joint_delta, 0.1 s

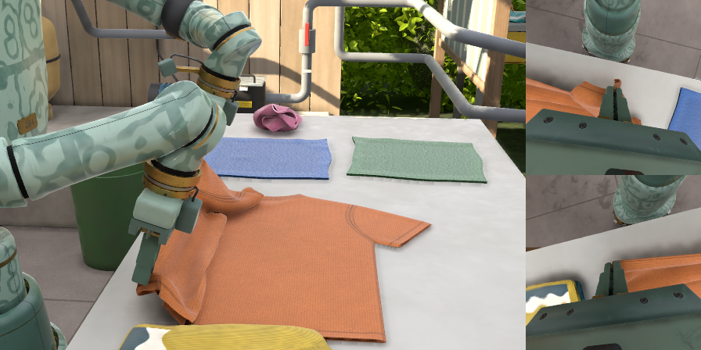R joints 36 25 -33 88 149 165 133, 420 -241 859, -30 -3 -95, -8 100 -1, 3. L joints 65 24 -76 91 124 -122 111, 392 87 909, -35 -3 -94, -6 100 -1, 3. Torso joints 375. Base. Camera 712 -1006 1269, -17 93 -33, 98 18 0

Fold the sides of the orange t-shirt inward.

R463503519533493489508497 L465515500560473510534498
